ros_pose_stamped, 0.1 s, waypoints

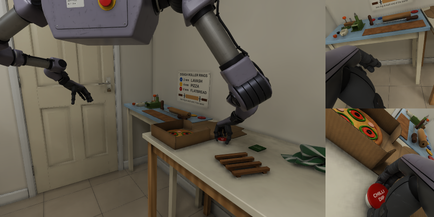R 389 -413 15, 1 0 -100, 71 71 1, 37, tips 15 20 124, 23 72 125, 5 72 125, -12 66 122, -32 68 109. L 399 400 175, -12 -33 -94, -94 35 0, 96, tips 15 12 123, 26 -105 124, 5 -106 125, -16 -106 122, -40 -102 103. Base. Camera -530 -288 370, 96 20 -22, 21 -98 2
right_pose: {position: {x: 0.3891, y: -0.4129, z: 0.0149}, orientation: {x: 0.383, y: 0.924, z: 0.003, w: 0.002}}
right_gripper: {position: 0.0371}
right_thumb: {thumb_x: 0.0145, thumb_y: 0.0199, thumb_z: 0.1241}
right_index: {index_x: 0.0227, index_y: 0.0721, index_z: 0.1254}
right_middle: {middle_x: 0.0050, middle_y: 0.0720, middle_z: 0.1251}
right_ring: {ring_x: -0.0125, ring_y: 0.0661, ring_z: 0.1217}
right_little: {little_x: -0.0324, little_y: 0.0676, little_z: 0.1092}
left_pose: {position: {x: 0.3993, y: 0.4001, z: 0.1751}, orientation: {x: 0.563, y: -0.807, z: 0.101, w: 0.145}}
left_gripper: {position: 0.0960}
left_thumb: {thumb_x: 0.0153, thumb_y: 0.0123, thumb_z: 0.1230}
left_index: {index_x: 0.0259, index_y: -0.1055, index_z: 0.1244}
left_middle: {middle_x: 0.0050, middle_y: -0.1062, middle_z: 0.1253}
left_ring: {ring_x: -0.0161, ring_y: -0.1063, ring_z: 0.1217}
left_little: {little_x: -0.0397, little_y: -0.1020, little_z: 0.1032}
base: {forward: 0.0000, left: 0.0000, turn_left: 0.000}

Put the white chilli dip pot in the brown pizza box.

right_pose: {position: {x: 0.3891, y: -0.4129, z: 0.0229}, orientation: {x: 0.384, y: 0.923, z: 0.003, w: 0.001}}
right_gripper: {position: 0.0227}
right_thumb: {thumb_x: 0.0162, thumb_y: 0.0288, thumb_z: 0.1231}
right_index: {index_x: 0.0222, index_y: 0.0651, index_z: 0.1244}
right_middle: {middle_x: 0.0050, middle_y: 0.0675, middle_z: 0.1241}
right_ring: {ring_x: -0.0127, ring_y: 0.0655, ring_z: 0.1217}
right_little: {little_x: -0.0324, little_y: 0.0665, little_z: 0.1092}
left_pose: {position: {x: 0.3994, y: 0.4010, z: 0.1743}, orientation: {x: 0.561, y: -0.809, z: 0.101, w: 0.141}}
left_thumb: {thumb_x: 0.0153, thumb_y: 0.0118, thumb_z: 0.1233}
left_index: {index_x: 0.0259, index_y: -0.1054, index_z: 0.1244}
base: {forward: 0.0001, left: 0.0001, turn_left: 0.000}
